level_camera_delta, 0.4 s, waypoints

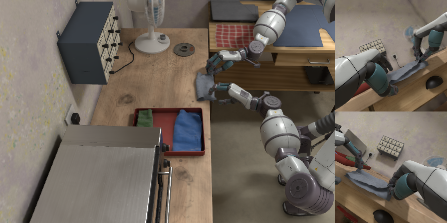R 183 1012 1191, -70 68 -23, -68 -73 -9, 0, tips 21 53 151, 30 68 154, 6 65 152. L 197 1024 1026, -73 58 36, 56 81 -17, 58, tips 21 -19 153, 29 -97 155, 6 -98 155. Base. Camera 1855, -3 74 67, 100 4 0

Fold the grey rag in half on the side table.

R500500500500500500500t503515494i500487495m499498499 L498506501501500503499t500501500i500499500m500501500 B500500500
